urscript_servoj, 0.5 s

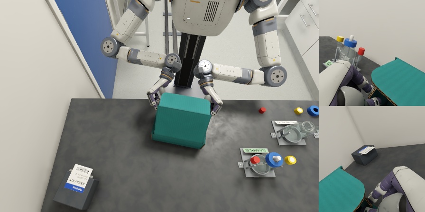R joints 44 35 -75 123 -18 -101 153, 550 -119 943, 81 32 -49, 41 -91 6, 0, tips 17 35 124, 16 53 126, 6 45 63, -10 42 56, -22 42 51. L joints 49 27 -81 118 -22 -108 149, 554 88 945, 83 -23 -51, -39 -90 -22, 0, tips 17 -41 124, 16 -54 126, 7 -45 63, -10 -43 56, -22 -42 51. Torso joints 689. Base. Camera 892 -65 1638, -46 -7 -89, -18 98 1
servoj([0.7693, 0.6022, -1.3014, 2.1477, -0.3174, -1.7596, 2.6690]) # right
rq_move(255) # right
set_thumb([0.017, 0.035, 0.124]) # right
set_index([0.016, 0.053, 0.126]) # right
set_middle([0.006, 0.045, 0.063]) # right
set_ring([-0.010, 0.042, 0.056]) # right
set_little([-0.022, 0.042, 0.051]) # right
servoj([0.8553, 0.4726, -1.4212, 2.0523, -0.3857, -1.8906, 2.5937]) # left
rq_move(255) # left
set_thumb([0.017, -0.041, 0.124]) # left
set_index([0.016, -0.054, 0.126]) # left
set_middle([0.007, -0.045, 0.063]) # left
set_ring([-0.010, -0.043, 0.056]) # left
set_little([-0.022, -0.042, 0.051]) # left
set_torso([0.689])
set_base([0.000, 0.000, 0.0000])

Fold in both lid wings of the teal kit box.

servoj([0.6381, 0.6873, -1.1323, 2.3102, -0.3079, -1.7454, 2.5077]) # right
rq_move(133) # right
set_thumb([0.015, 0.008, 0.124]) # right
set_index([0.015, 0.092, 0.123]) # right
set_middle([0.007, 0.043, 0.070]) # right
set_ring([-0.010, 0.041, 0.062]) # right
set_little([-0.022, 0.039, 0.056]) # right
servoj([0.8558, 0.4710, -1.4219, 2.0471, -0.3740, -1.8786, 2.5871]) # left
set_thumb([0.016, -0.069, 0.111]) # left
set_index([0.023, -0.023, 0.111]) # left
set_ring([-0.010, -0.042, 0.056]) # left
set_little([-0.021, -0.042, 0.051]) # left
set_base([0.000, 0.000, -0.0002])
